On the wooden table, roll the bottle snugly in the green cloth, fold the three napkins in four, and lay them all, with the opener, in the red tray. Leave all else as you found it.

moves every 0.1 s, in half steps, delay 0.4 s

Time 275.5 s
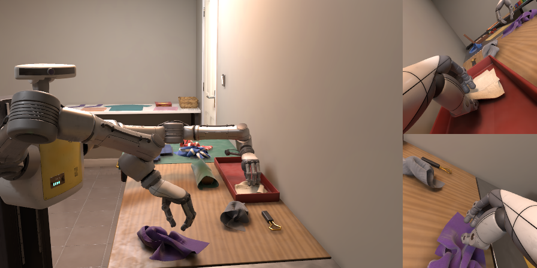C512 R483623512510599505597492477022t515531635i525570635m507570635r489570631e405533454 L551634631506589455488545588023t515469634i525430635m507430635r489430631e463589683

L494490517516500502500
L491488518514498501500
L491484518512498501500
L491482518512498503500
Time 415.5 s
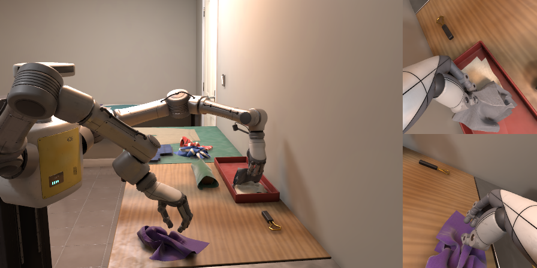C512 R481624510512599511596491475022t515531634i525569635m507570635r488570631e404519463 L552620625494589545487454588000t517461634i526449635m508447636r489448632e473550653

L499504489t504469486
L499502489t504469486
L498502491500500500500t504469486
L498502491t504469486
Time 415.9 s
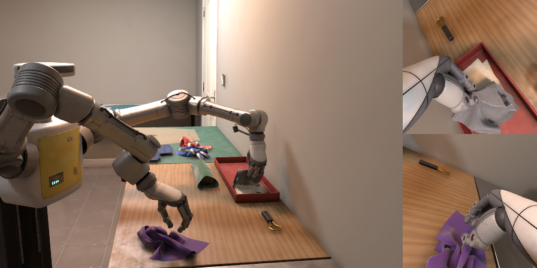C512 R481624510512599511596491475022t515531634i525569635m507570635r488570631e404519463 L552621623494589545487454588000t517461634i526449635m508447636r489448632e473551652

L499502489t504469486
L499502489t504469486
L499504489t504469486
L499504489t504469486
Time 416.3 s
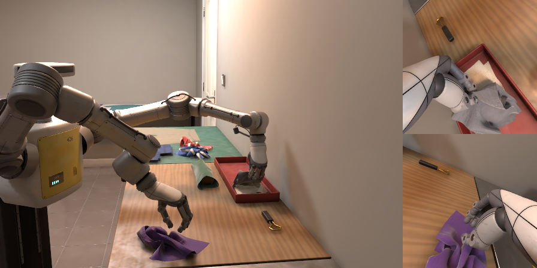C512 R481624510512599511596491475022t515531634i525569635m507570635r488570631e404519463 L552622621494589545487454588000t517461634i526449635m508447636r489448632e474552650

L498504491t504469486
L498502491t504469486
L499502489t504469486
L499504489t504469486
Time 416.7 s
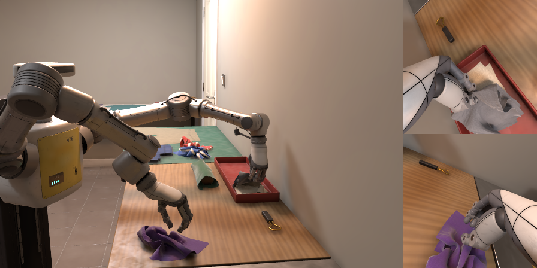C512 R481624510512599511596491475022t515531634i525569635m507570635r488570631e404519463 L552623618494589545487454588000t517461634i526449635m508447636r489448632e475553648

L499504489t504469486
L499502489t504469486
L498502491500500500500t504469486
L496504491t504469486
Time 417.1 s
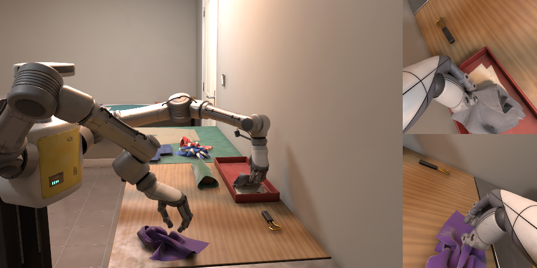C512 R481624510512599511596491475022t515531634i525569635m507570635r488570631e404519463 L553624616494589545487454588000t517461634i526449635m508447636r489448632e475554647

L497504489t504469486
L499502489t504469486
L499502489t504469486
L499502489t504469486e504506476
